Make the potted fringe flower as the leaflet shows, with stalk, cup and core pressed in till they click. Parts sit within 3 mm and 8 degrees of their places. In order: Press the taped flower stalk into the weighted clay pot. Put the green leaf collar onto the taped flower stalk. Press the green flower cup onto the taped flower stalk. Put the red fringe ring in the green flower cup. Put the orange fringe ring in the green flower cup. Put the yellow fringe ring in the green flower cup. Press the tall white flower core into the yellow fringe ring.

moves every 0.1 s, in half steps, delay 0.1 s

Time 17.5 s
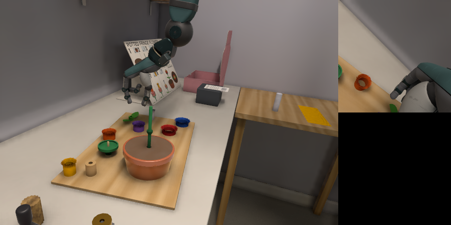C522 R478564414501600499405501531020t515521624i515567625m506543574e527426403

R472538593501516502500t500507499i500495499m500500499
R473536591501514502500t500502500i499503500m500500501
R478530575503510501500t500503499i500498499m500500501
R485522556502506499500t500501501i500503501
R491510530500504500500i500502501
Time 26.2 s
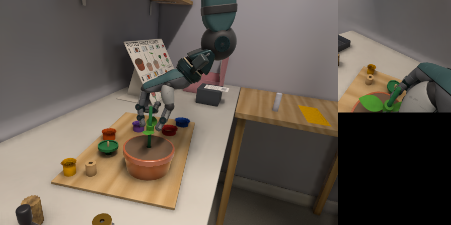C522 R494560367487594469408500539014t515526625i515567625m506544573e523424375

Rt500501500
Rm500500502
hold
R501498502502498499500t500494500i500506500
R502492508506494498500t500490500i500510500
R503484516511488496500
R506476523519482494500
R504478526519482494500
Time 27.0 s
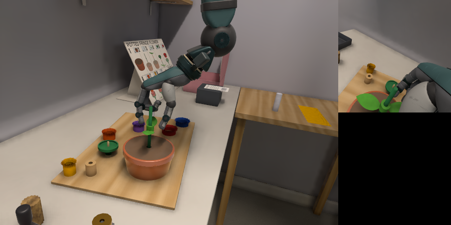C522 R495558369491596475405499532027t515518625i515576625m506544574e523419377

R504504518513488496500
R503528509508492498500
R507524502
R512506498
R510486499
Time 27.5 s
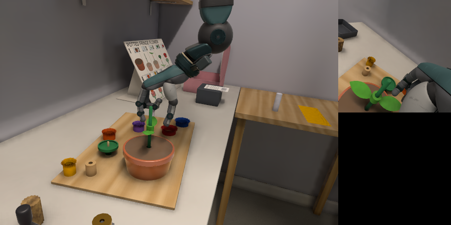C522 R497560373495599483403500524028t515517624i515577625m506544574e523421378

R502474499
R498472501
R498476501
R500486500
hold
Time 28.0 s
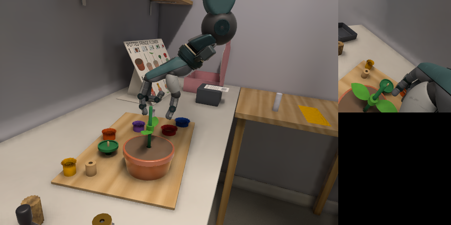C522 R497554373495598483403499524028t515517624i515577625m506544574e524415378

R500498500
hold
R496500501t500495500i500505500
R478496503504496499500t500491500i500509500
R456494506508492498500
R432498512510488499500i500504500
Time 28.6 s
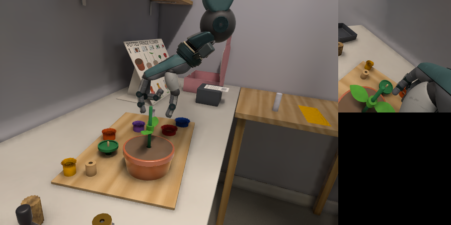C522 R494553373496599485402500522037t515511625i515583625m506544574e525413378

R418506514512486498500
R416522515514484498500
R423540515512484498500
R437556512510488499500
R449564511508490499500
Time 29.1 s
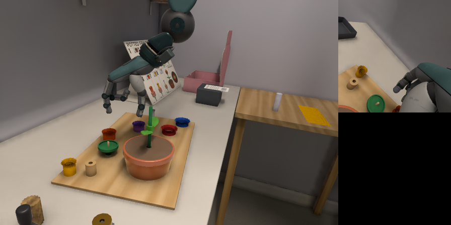C522 R473560377500600496400500508041t514508624i515585625m506544574e523424379

R465556507
R478540505503496501500
R491520503
hold
R500500500501500502500
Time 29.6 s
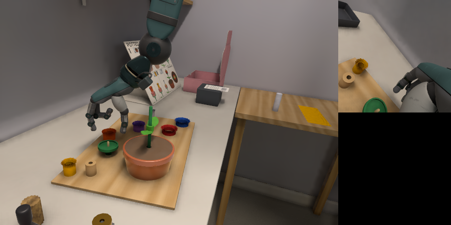C522 R466571378501600500400501504041t514508624i515585625m506544574e522434380

hold
hold
R502526499
R502550499
R500554500
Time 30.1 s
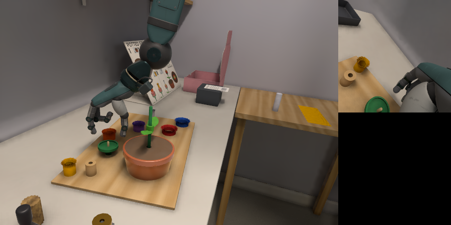C522 R466576378500600500400500504041t514508624i515585625m506544574e522440380

R500546500
R500528500
hold
hold
Rt500505500i500495500
hold
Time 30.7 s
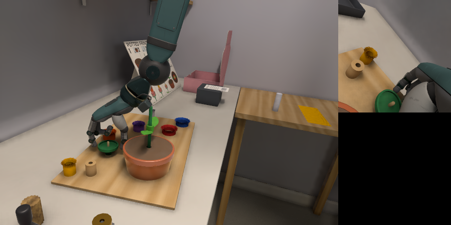C522 R466583378500600500400500504041t515508624i515585625m506544574e523447380

Rt500505500i500495500
Rt500504500i500495500
Ri500495500
Rt501499500i500499500
Rt501503500i501497500m500500498
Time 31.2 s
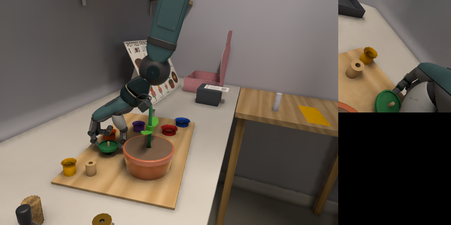C522 R466583378500600500400500504033t515513625i515579625m506544574e523447380

Rm500500497
Rt500505500i500496500m500500497
Rm500500497
Ri500496499m500500497
hold
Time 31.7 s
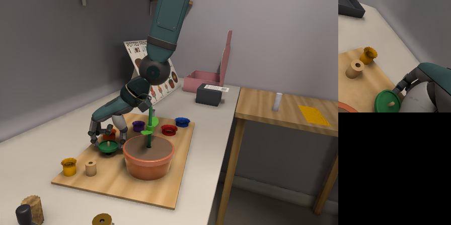C522 R466583378500600500400500504032t515514625i515578626m506544570e523447380

Rm500500498
R500496500
R500474500
R504448499
R517428494500498500500
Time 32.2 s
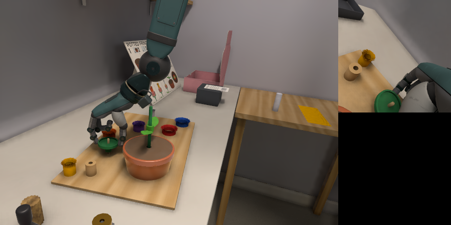C522 R466579378500600500400500504032t515513625i515578625m506544568e523444380

R532416487
R541412482499496498500
R546410479499496498500
R549410477499496498500
R553414476499494498500
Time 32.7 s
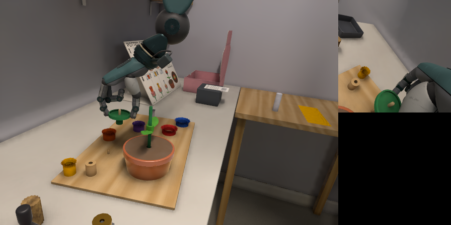C522 R475555374499600500400499501032t515513625i515578625m506544568e523419378

R563424473499494498500
R568436471500494500500
R562464471500492500500
R549490476499494498500
R527500487
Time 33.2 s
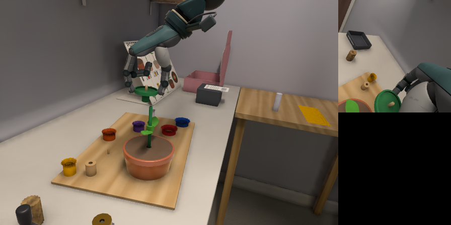C522 R493539367499600500400499495032t515513625i515578625m506544568e530399373

hold
hold
hold
hold
R499504498501498496500
R497508497500498494500
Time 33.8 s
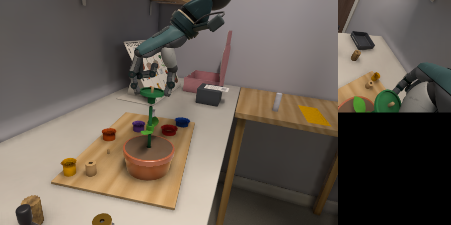C522 R494540366501600500400501494033t515513625i515578625m506544568e530399372

R497512499501500496500
R500518500
R500522500500500500500
R502522499t499503499i500497500
R502514499t500501500i500499500
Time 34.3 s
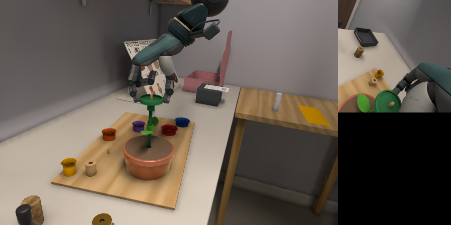C522 R494545366503600500400503494033t515513625i515578625m506544568e528403372

Rt500499500i500501500
R501500502t501497500i500503500
Rt501495500i500504500
R500500500
Rt500498500i500503500m500500502
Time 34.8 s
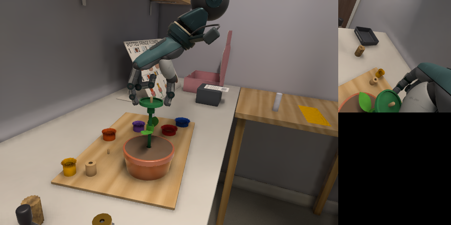C522 R494545366503600500400503494040t515509625i515582625m506544568e528404372

Rm500500504
Rm500500505
hold
Rm500500502
hold
Rt500501500
R500498500m500500501
R502486499499500504500
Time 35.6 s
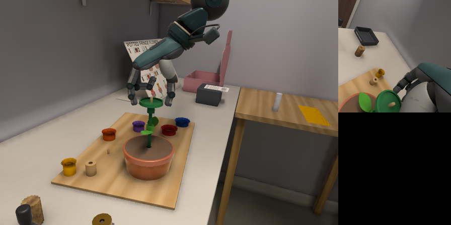C522 R494545366503600500400503494040t515509624i515584625m506544574e528404372

R503474501500500506500
R503482501
hold
R500500500
Rt500511500i500488500
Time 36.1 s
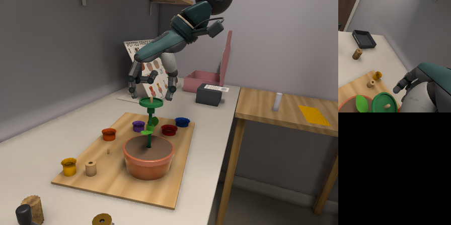C522 R494542366500600500400500494039t515509624i515584625m506544574e529401372

hold
Rt500510500i500495500
Rt500503500i500497500
Rt500502500
Ri500496500m500500499
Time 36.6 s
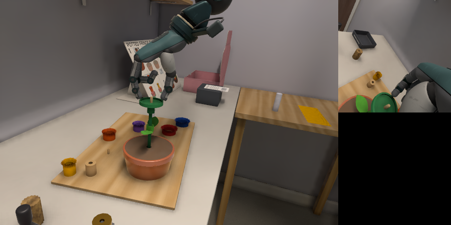C522 R494542366500600500400500494024t515520625i515574625m506544574e529401372

Rt500500499i501500500m499500500
Rt501506499i501495499m500500499
R500504500t500501500i500501500m500500501
R500512500i499500500
R500516500
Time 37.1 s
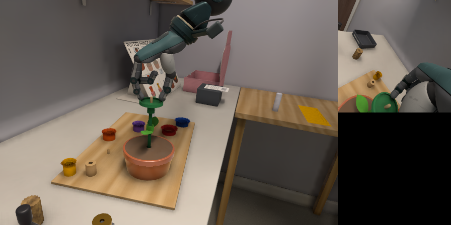C522 R494542366500600500400500494019t515523624i516570625m506544574e529402372

R502522499500500500500t500498501i500502501
R500524500i500503501
R501524502t500497500
Rt500497500i499504501
Ri499505501
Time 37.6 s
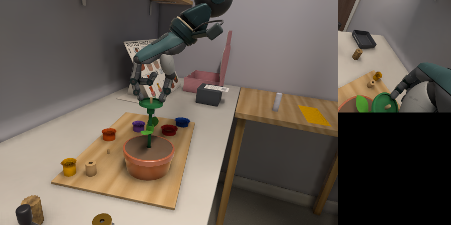C522 R494543366500600500400500494019t515522624i515570625m506544575e528402372

hold
R503510503t501484501i500520501
R504484505t501478500i500526500
R506478525500506500500t501485500i501526499
R517496560500516500500t500496500i501507499
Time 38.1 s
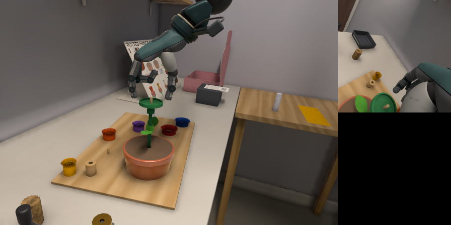C522 R494541367500600500400500494045t516506624i515590626m506544575e529401372

R523524583501522502500i500495500
R523546589501522502500t499503500i499492501
R520556586501522502500i499494501
R521560584501522502500t500501500
R523562583501522502500i500499500
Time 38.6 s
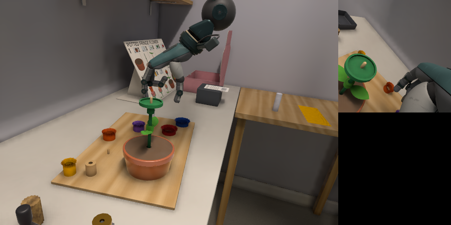C522 R500552390499600500401499517044t515507624i515587626m506544575e526412390

R523562583501522502500
R523562583502520499500
R522562581502520499500
R519554572501520502500
R516542556501514502500
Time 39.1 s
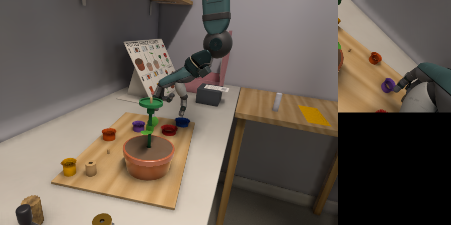C522 R505568409498600500406498534044t515507624i515587626m506544575e527426404

R512526536503508501500
R506510517
hold
hold
hold
hold
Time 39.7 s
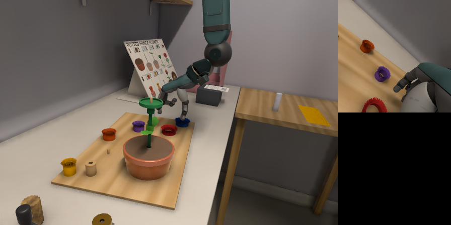C522 R507572416497600501408497539044t515507624i515587626m506544575e529433410

hold
R498526501
R497550503
R499556503
R500550500
R502530499
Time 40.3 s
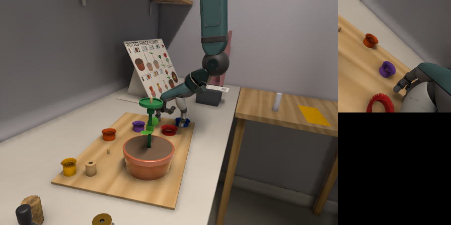C522 R507582416498600501408497539044t515507624i515587626m506544575e529444410

hold
hold
R500500500t499504500i500496500
hold
Rt500504500i500496500
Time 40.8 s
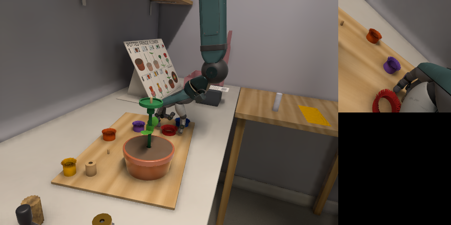C522 R507585416497600502408497539041t515508625i515585626m506544575e530445410

Rt500504500i500496500
Ri500495500
Rt500503500
Rt501500500i500499500m500500499
Rm500500498
hold
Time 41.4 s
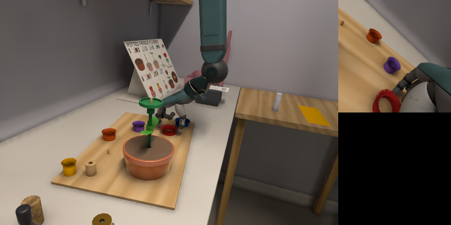C522 R507585416497600502408497539037t515511625i515581626m506544574e530445410

Rt500502500m500500498
Rt499502500
R500496500
R500474500
R499448498i501498500
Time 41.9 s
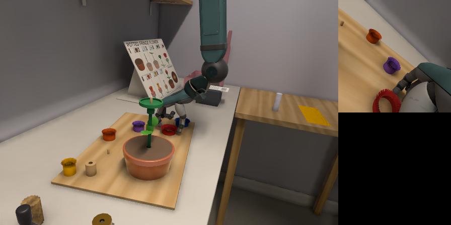C522 R507584416497600501408497539036t515511625i515581626m506544572e530445410

R498430492
R496420482500496500500
R492416469500492500500
R488418456499488498500
R485420442499484498500
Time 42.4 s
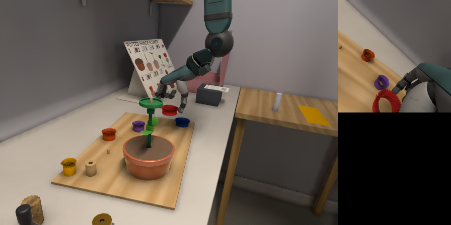C522 R505561409497600501406497534036t515511625i516581626m506544572e528421405

R482422432500482500500t501502500
R480424427500480500500
R479428423500480500500
R479434416499478498500
R477444411499476498500
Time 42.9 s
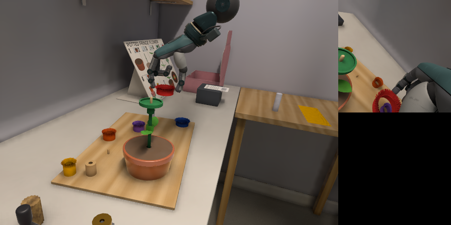C522 R500540390497600501401497515036t515511625i516581626m506544572e530400389

R474462403498476501500i499499500
R476480401498476501500
R479496418500480500500
R486506439500486500500t500501500i500498500
R493506465498492501500
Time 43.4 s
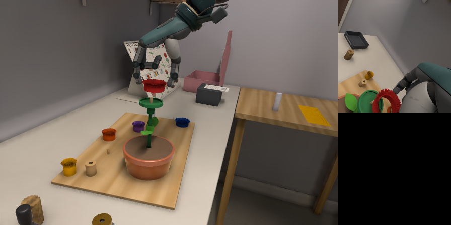C522 R494536368497600500400497495036t515511625i515581626m506544572e531396373

hold
hold
hold
hold
R502508499500500506500
R502514499500500513500
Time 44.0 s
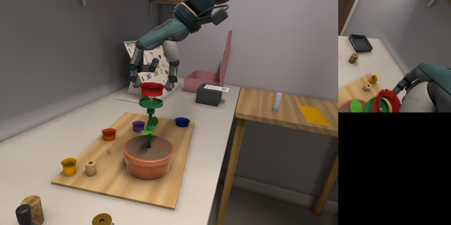C522 R494536366496600500400496494036t515511625i515581626m506544572e531397372

R502514499499498517500
R502514499499498515500
R502512499499500509500
R502508499t499501500
R504506501
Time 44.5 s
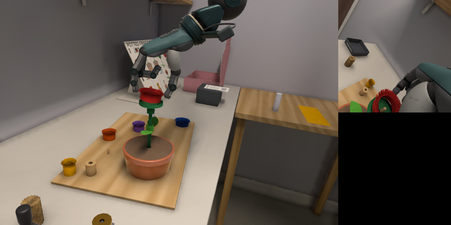C522 R494540366485599499401485494036t515511625i515581626m506544572e528404372

R507504502i501499500
Rt500501500i500499500
Rt501499500i500501500
Rt501497500i500503500
Ri500503500
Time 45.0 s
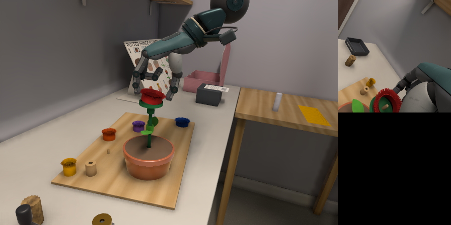C522 R495540366485599499401485494037t515511625i515582626m506544572e528404372

Rt500498500i500503500
Rm500500501
Rm500500502
hold
hold
R502486499
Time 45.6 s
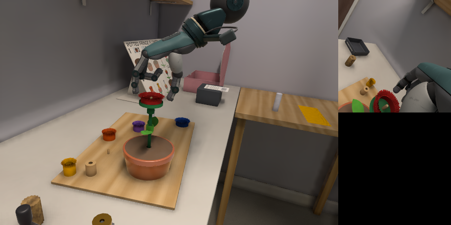C522 R495540366485599499401485494041t515508625i515585626m506544574e528404372

R502474499
R500480500
hold
hold
hold
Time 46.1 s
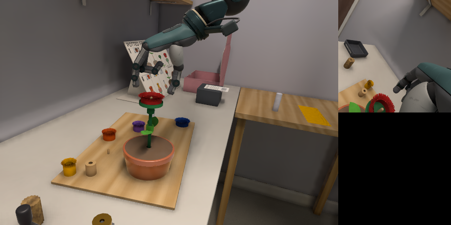C522 R495537366485599499401485494041t515508625i515585626m506544574e529401372

R492478509500502500500
R480462521501504497500t500504500i500496500
R459482541501510496500
R439512558500514494500t500504500i500496500
R435540564499514492500t500501500i500499500
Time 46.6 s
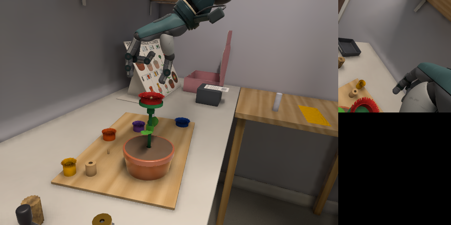C522 R487534374488599500401488501036t515512625i515581626m506544574e531397377

R440556560500514494500t500501500i500499500m500500499
R447566555501512496500i500498500m500499500
R452572552501510496500m500500499
R454576551501510496500t500501500m500500501
R453578549499510496500i500501500
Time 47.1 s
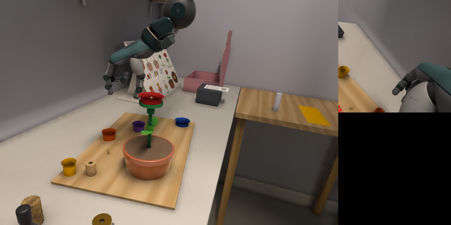C522 R473550387494600501401494510034t515513625i515579626m506543573e526411384

R454578547499508496500
R458574545501506496500
R466560537499506498500
R477542526500504500500
R488520514
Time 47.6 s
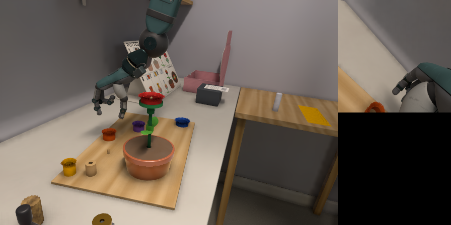C522 R461570398498600500402498518034t515513625i515580626m506544574e523436391

hold
R501500502
hold
hold
hold
R502526499
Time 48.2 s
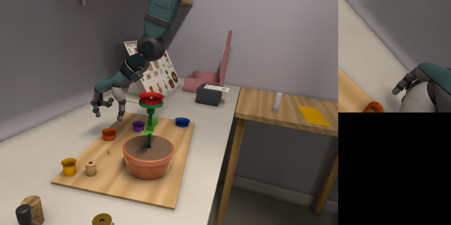C522 R461571399498600501402498518034t515513625i515580626m506544574e523437392

R502550499
R500556500
R500548500
R501528502
hold
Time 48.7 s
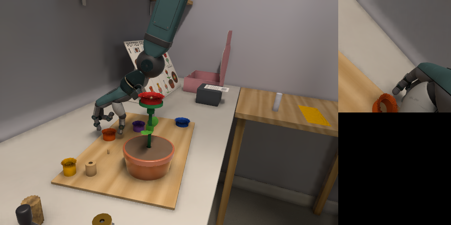C522 R461583399498600501402498517034t515513625i515580626m506544574e525450392

hold
Rt500505500i500495500
hold
Rt500505500i500495500
Rt500504500i500494500
Rt500499500i500498500
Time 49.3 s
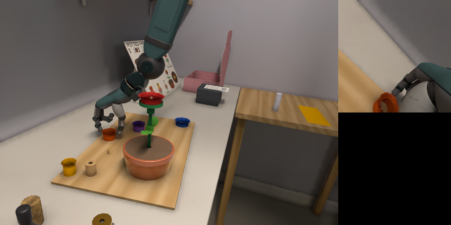C522 R461583399498600501402498518027t515517625i515576626m506544574e525450392

Rt500501500i500498500m500500499
Rm500500498
Rt500503499i500497499
Rt500504499
Rt500503500m500500499
hold
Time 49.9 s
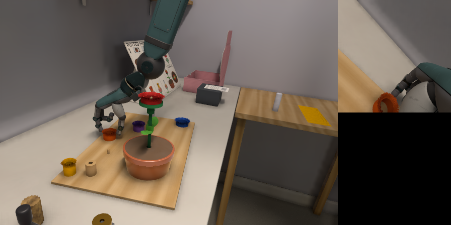C522 R461583399498600501402498518027t515517624i515574625m506544573e525450392

R502496499
R501474497
R501448497
R510430491
R521420480499498498500
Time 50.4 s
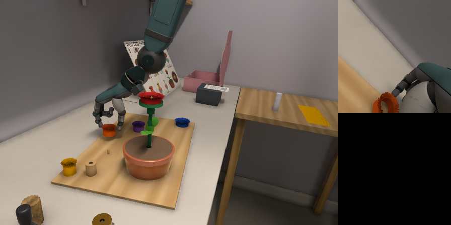C522 R461575399498600501402498517027t515517625i515574625m506544572e523439391

R530414469499494498500
R536412463500494500500
R539412460500494500500
R539412460499492498500
R539412458499492498500
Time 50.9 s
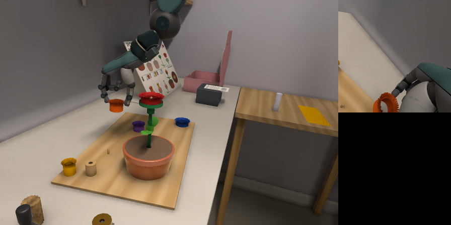C522 R471551390497600500401497512027t515517625i515574625m506544572e526412386

R541416457499492498500
R547422451499490498500
R553434445499488498500
R561462436499486498500
R564492433499484498500
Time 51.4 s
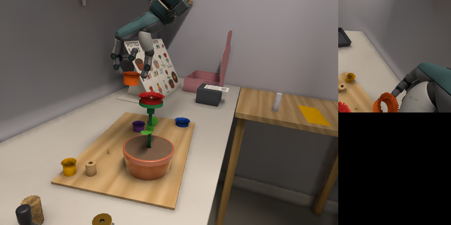C522 R482532379497600500400497504027t515517625i515574625m506544572e532394380

R551512443499488498500
R535520459499490498500
R518514477
hold
hold
